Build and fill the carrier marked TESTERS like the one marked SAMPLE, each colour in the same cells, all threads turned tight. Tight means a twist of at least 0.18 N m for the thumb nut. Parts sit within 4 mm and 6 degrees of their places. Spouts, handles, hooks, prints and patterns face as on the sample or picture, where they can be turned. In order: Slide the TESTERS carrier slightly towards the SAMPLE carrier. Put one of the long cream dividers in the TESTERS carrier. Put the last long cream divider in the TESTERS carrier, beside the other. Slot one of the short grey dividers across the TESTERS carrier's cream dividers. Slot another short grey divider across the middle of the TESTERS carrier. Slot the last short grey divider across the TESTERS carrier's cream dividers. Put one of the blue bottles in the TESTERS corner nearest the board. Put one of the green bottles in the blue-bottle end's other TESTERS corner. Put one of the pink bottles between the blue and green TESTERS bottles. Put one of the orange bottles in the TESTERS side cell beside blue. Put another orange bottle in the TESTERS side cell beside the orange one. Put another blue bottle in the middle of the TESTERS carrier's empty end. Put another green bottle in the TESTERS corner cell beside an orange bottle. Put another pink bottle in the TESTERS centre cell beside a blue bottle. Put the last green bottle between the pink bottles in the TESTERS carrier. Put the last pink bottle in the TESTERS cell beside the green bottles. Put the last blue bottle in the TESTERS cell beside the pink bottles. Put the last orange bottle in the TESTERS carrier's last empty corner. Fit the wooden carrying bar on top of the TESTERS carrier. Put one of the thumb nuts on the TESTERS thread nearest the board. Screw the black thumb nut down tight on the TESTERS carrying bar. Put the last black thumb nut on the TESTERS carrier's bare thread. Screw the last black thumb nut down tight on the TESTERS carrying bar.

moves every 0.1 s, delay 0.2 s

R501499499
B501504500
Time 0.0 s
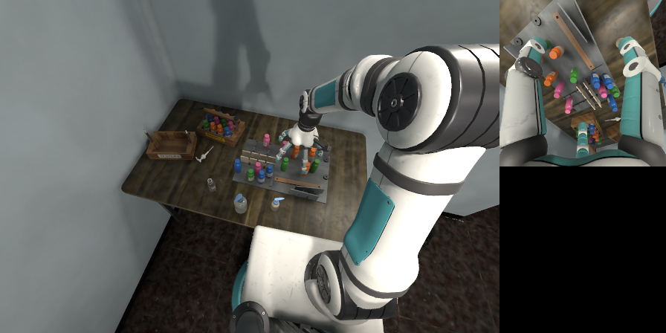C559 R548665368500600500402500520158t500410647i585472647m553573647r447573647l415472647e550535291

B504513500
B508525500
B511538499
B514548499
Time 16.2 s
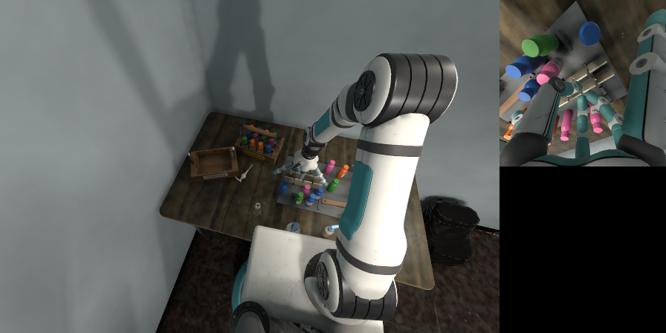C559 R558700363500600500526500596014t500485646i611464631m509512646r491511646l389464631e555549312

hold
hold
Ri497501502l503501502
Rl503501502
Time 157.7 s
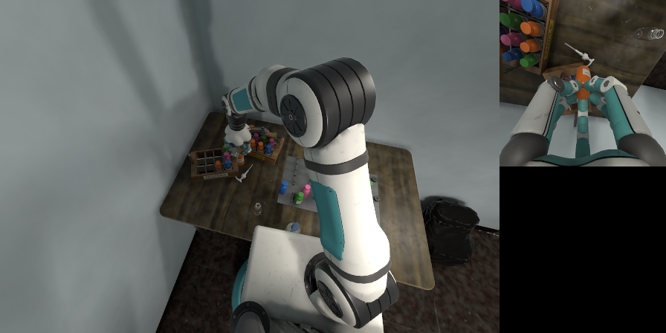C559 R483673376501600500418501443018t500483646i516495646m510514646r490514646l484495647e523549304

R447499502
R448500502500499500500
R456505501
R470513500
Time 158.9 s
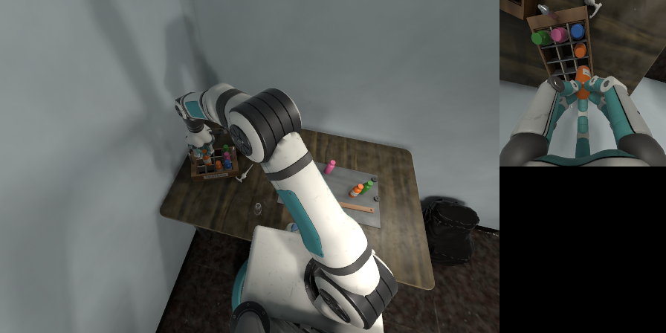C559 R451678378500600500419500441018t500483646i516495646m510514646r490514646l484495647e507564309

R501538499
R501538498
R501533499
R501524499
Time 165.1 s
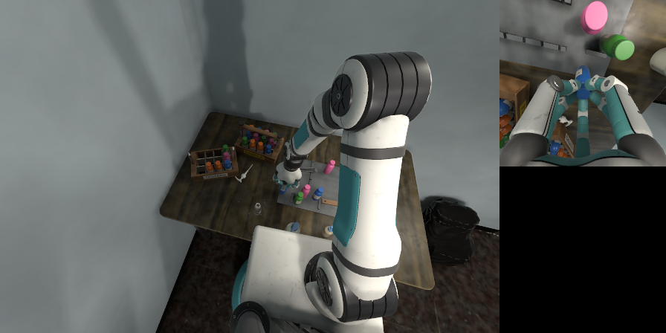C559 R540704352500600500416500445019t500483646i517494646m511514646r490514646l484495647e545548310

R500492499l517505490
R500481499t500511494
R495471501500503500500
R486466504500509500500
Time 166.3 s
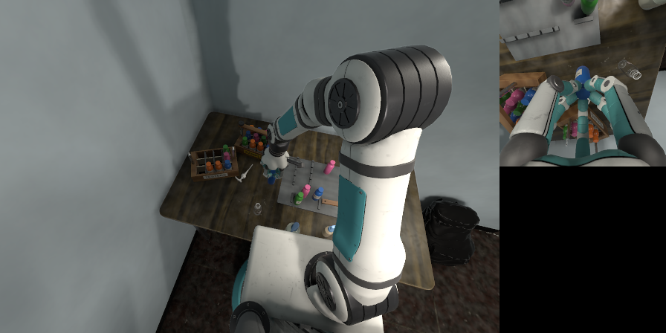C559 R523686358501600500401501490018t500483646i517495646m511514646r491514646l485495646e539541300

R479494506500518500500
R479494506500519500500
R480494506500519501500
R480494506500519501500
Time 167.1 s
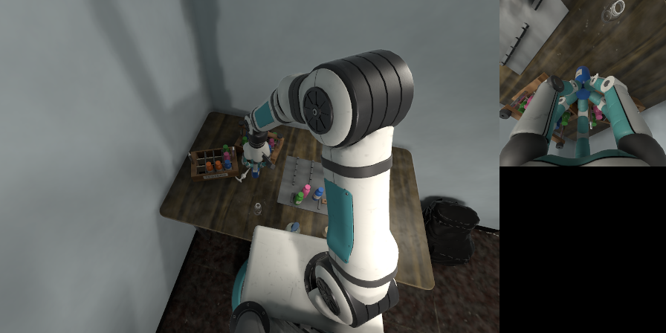C559 R506682364500600500409501541018t500483646i517495646m511514646r491514646l485495646e532543301

R480494506500518501500
R480494507500518500500
R479494507500519500500
R479494506500519501500
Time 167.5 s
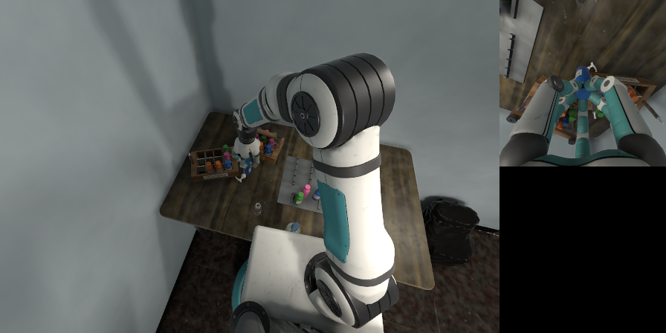C559 R496679368500600500426500567018t500483646i517495646m511514646r490513646l485495646e528545302

R480493506500519501500
R479493506500519500500
R479494506500519500500
R479494506501518500500
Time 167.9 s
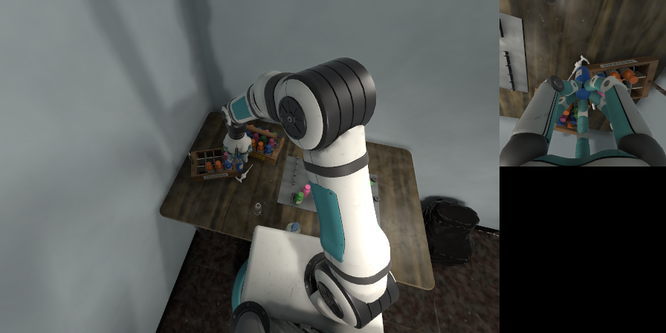C559 R487677370500600500445500584018t500483646i517495646m511514646r490513646l485495646e525547303

R480494506500518500500
R480494506500519501500
R479494506500519501500
R479494506501519500500
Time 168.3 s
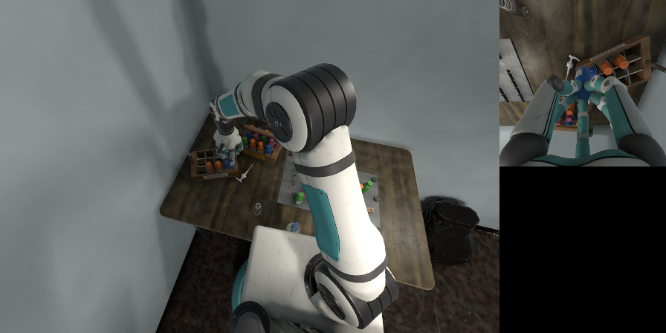C559 R478675374500600500470500595018t500483646i517495646m511514646r490513646l485495646e521550304

R480493506501519500500
R480493506500519500500
R480494506500519500500
R479494506500518501500
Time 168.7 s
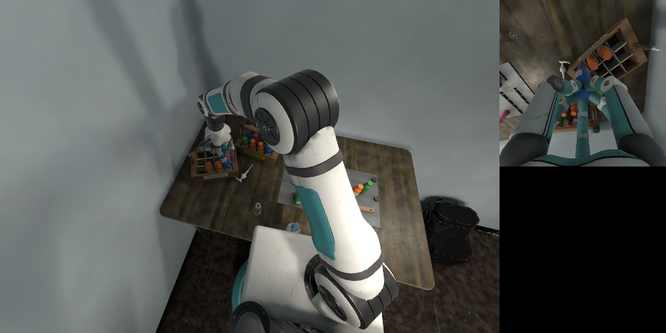C559 R469673377500600500498500600018t500483646i517495646m511514646r490513646l485495646e517553305

R479494506500518501500
R479493506500519500500
R480494506501519500500
R480495506501519500500
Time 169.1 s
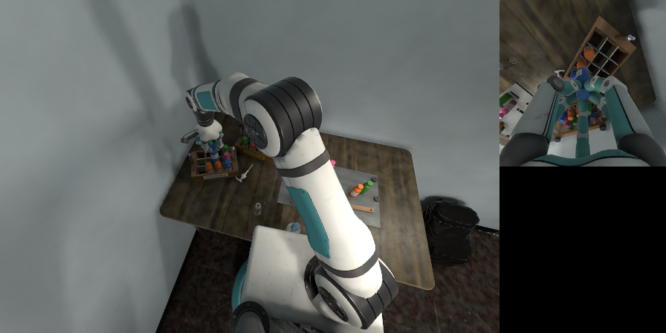C559 R459671380500600500529500596018t500483646i517495646m511514646r490513646l485495646e512559308

R479495506500519501500
R479497506500519501500
R477500507500518500500
R474505508500518500500
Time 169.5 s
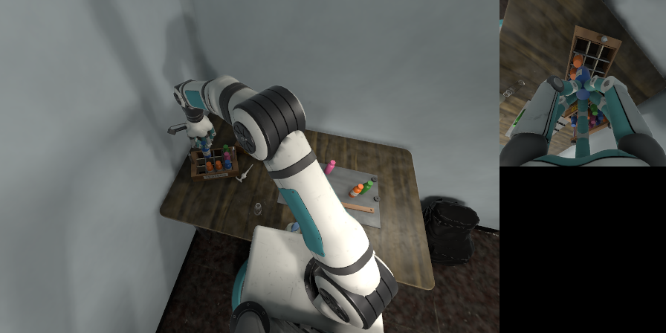C559 R451669383500600500552500585018t500483646i517495646m511514646r490513646l485495646e508563309

R477513506501515500500
R484520504501510500500
R492518502500506501500i483506489r509487491l516504491
R498508500
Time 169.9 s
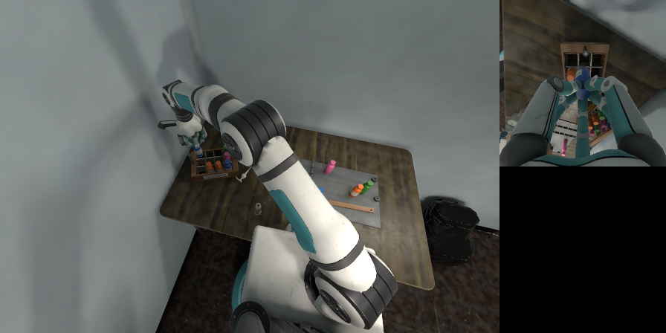C559 R441674386501600500571499571018t500483646i517495646m511514646r490513646l485495646e503573312

hold
hold
hold
R501510499
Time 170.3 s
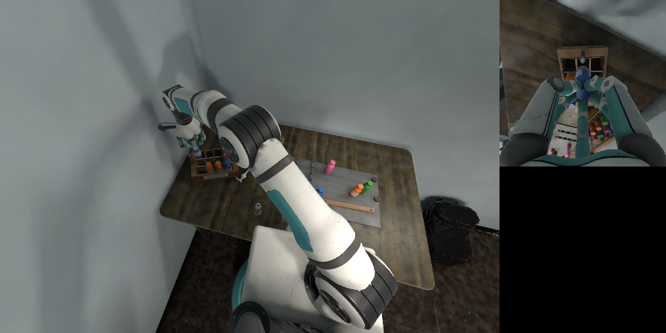C559 R439677387500600500573500568018t500483646i517495646m510514646r490514646l485495646e501577314

R501523500
R501535499
R500538499501500500500
R501538498
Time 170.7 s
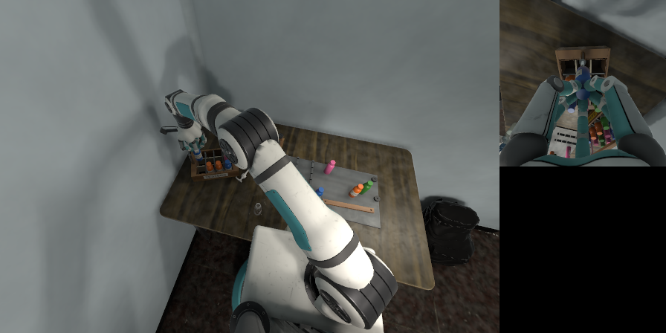C559 R439684387500600500573500568018t500483646i517495646m510514646r490514646l485495646e500580315

R501533499
R501525499
R501517499
R501508499
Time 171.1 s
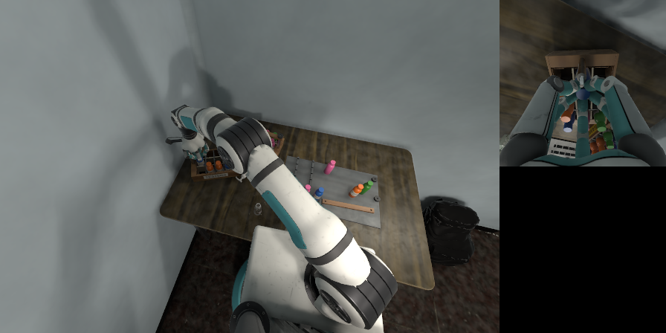C559 R439701387500600500573500568018t500483646i517495646m510514646r490514646l485495646e498590318

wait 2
Rt500509495i487504493m493489493r506490494l512503494
Rt500503498i495502498m497496498r502496498l504501498
Rt500499500i501500500m500501500r500501500l499500500
hold
Rt500499500m501500500r500501500
Ri501500500m501500500l499500500
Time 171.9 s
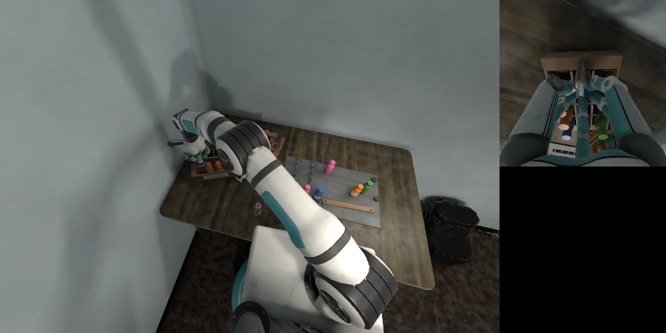C559 R439704387500600500573500568022t500481646i519494646m511516646r489515646l483495647e497592318

Rt500498500i502499500m501502500r499502500l498499500
Rm501502499r498502499
Rr499501499
Rt500499500m501501500r499501500l498499500
R501496498t500499500r499501501l498499500
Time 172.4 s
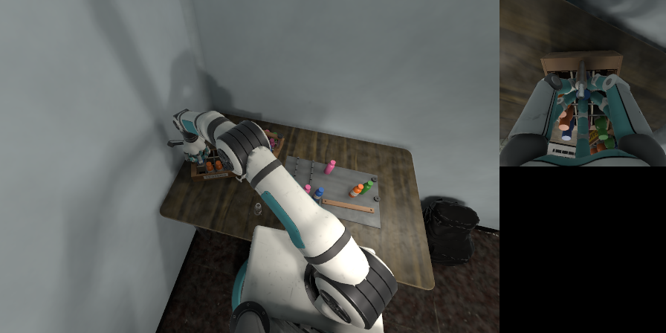C559 R439704387500600500573500568026t500479646i520494646m512517645r488517646l481494647e497592318

R501485498t500499500
R504472498t500499500i501500500m500500501
R519466496l499500500
R536469493
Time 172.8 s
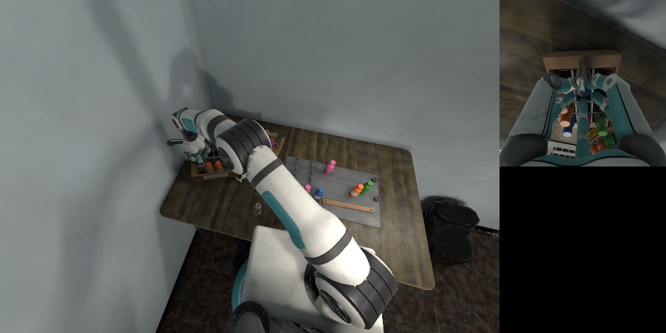C559 R440698387500600500573500568028t500478646i521493646m513518646r487518646l479493647e498587317

R548479491
R553490490
R555496490
R555497490499499499500
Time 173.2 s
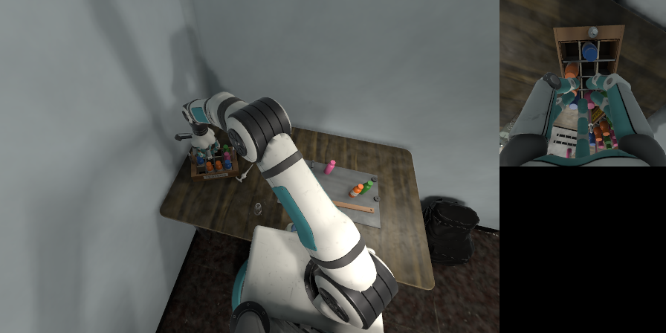C559 R458689384500600501573500568028t500478646i521493646m513518647r487518646l479493647e508569314

R555497489m500501500
R555497489500499499500
R555497489
R555497490
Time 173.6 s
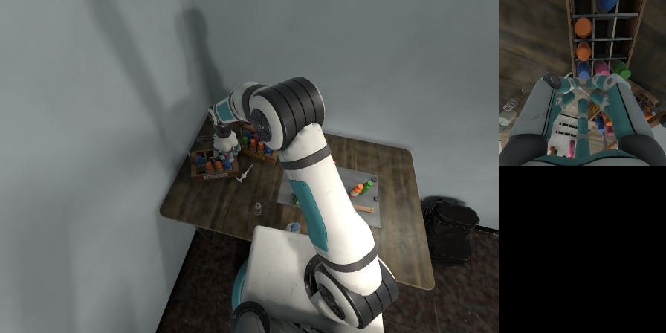C559 R481689380500600500573500569028t500478646i521493646m513518647r487518646l479493647e519559312

R555497490500499500500
R555497490
R555497489
R555497490
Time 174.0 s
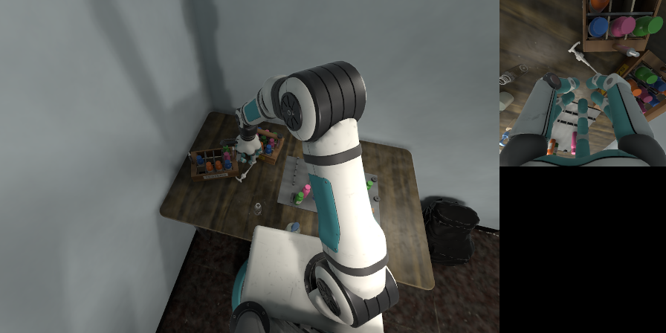C559 R504688376500600500572500570028t500478646i521493646m513518647r487518646l479493647e530551310

R555497490
R555497489500499499500
R555497490
R555497490
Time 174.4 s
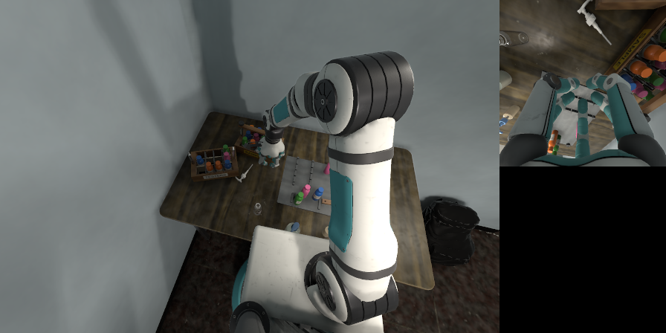C559 R528687372500600500571500570028t500478646i521493646m513518647r487518646l479493647e541546307

R555497490
R555497489500499500500
R555497489
R555498490
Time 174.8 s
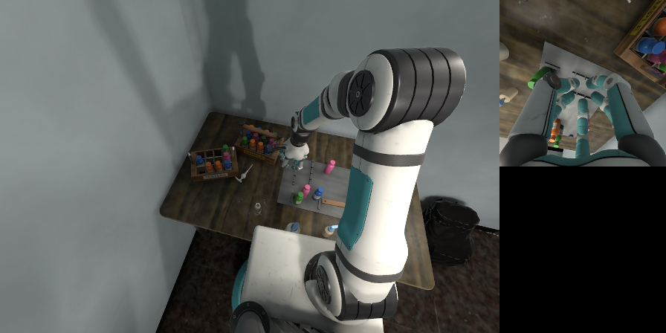C559 R551686368500600501571500571028t500478646i521493646m513518647r487518646l479493647e552543304

R555498490
R554497489
R554497489500499499500
R555497490
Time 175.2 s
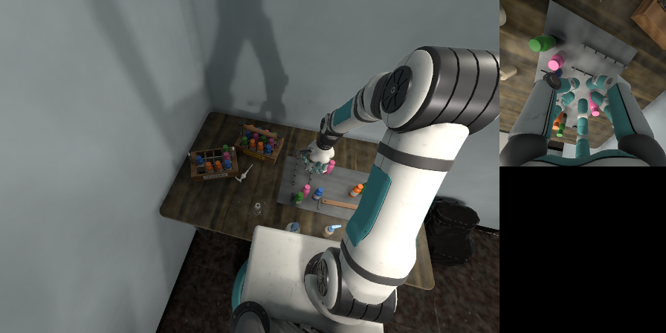C559 R571686364499600500570500571028t500478646i521493646m513518647r487518646l479493647e559542303

R555498490
R555498489
R555497490500499499500
R555497490
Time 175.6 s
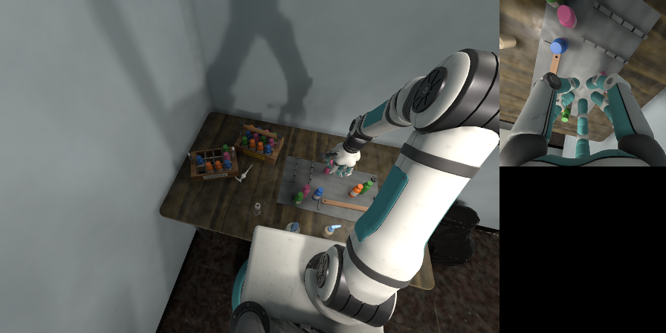C559 R597685359500600500570500572028t500478646i521493646m513518647r487518646l479493647e572543300

R555498490
R554501490
R551507490
R546515491
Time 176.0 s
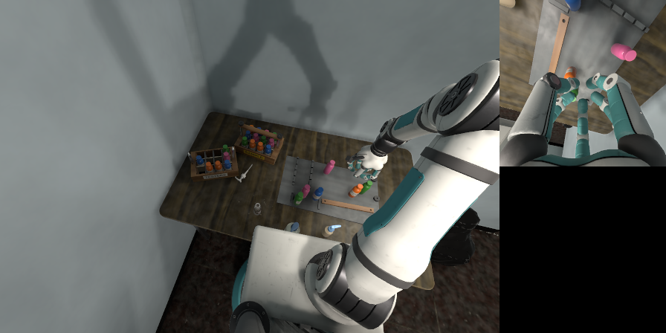C559 R621684355500600500569500572028t500478646i521493646m513518647r487518646l479493647e583546299

R532522494
R518525496
R506516498500499499500
R501505499
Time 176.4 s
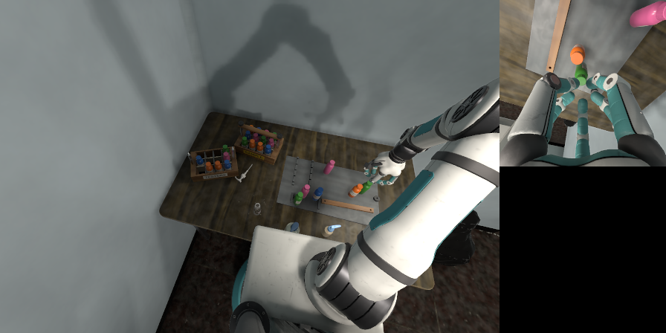C559 R635693353500600500569500572028t500478646i521493646m513518647r487518646l479493647e592554301

hold
hold
R499499499
hold
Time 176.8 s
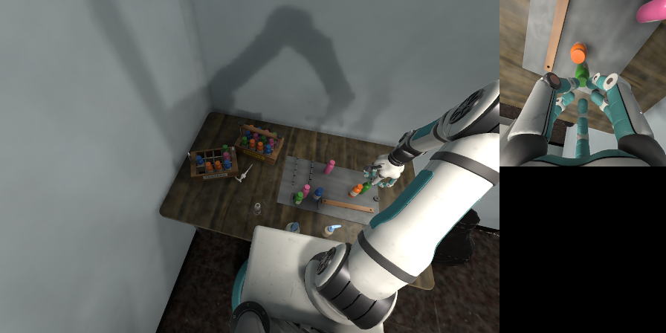C559 R636695353500600500568500573028t500478646i521493646m513518647r487518646l479493647e593554302

R498499499
hold
hold
hold
R500509499500499500500
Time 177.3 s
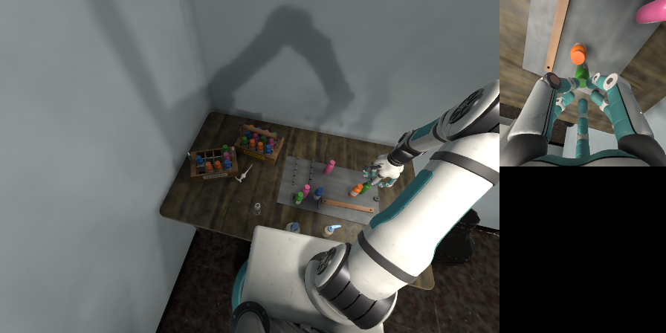C559 R635695353500600500568500573028t500478646i521493646m513518647r487518646l479493647e592554302

R501518498500498500500
R500521498
R500517499
R499509499
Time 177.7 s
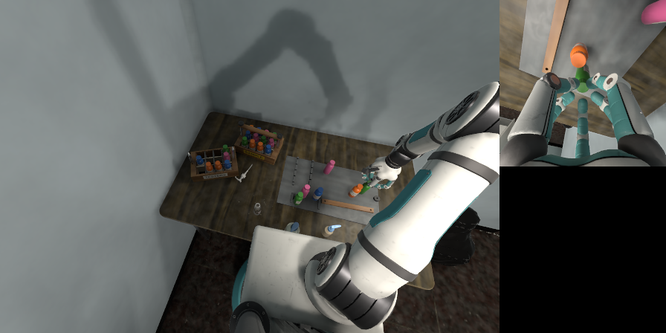C559 R636700352500600500567500574028t500478646i521493646m513518647r487518646l479493647e594557304

R500502499
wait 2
Rt500501500i499500500m499498500r501499500l502501500
Rt500504500i496501500m497496500r503496500l505502500
Rm497496500
Rt500504500i496501500m497495500r503496500l505502500
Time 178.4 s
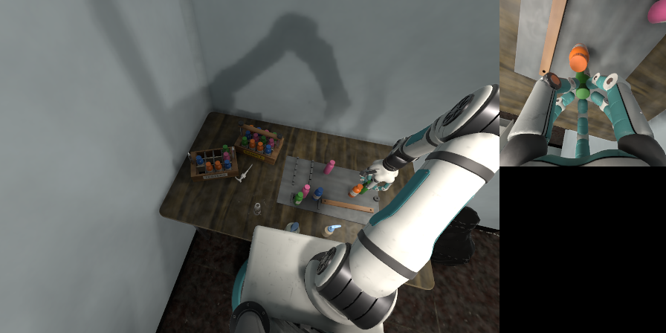C559 R636703352500600500567500574027t500478646i521493646m513518647r488517647l479493647e596559305

Rt500501500i496501500m497495500r503496500l505502500
Rt500502499i497501499m497496498r502496498l504501498
Rt500507496i490503494m493491493r506491493l511503493
Rt500512493i484506490m490486489r510486489l517505489
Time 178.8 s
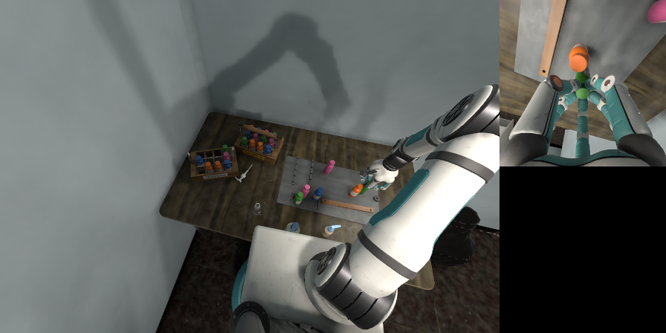C559 R636703352500600500567500574021t500481647i518494647m511515648r490514647l483495648e596559305

R499497499t500513493i483506490m489485489l518506489
R499487499r510487490
R499473499m490486490
R498458499500499501500
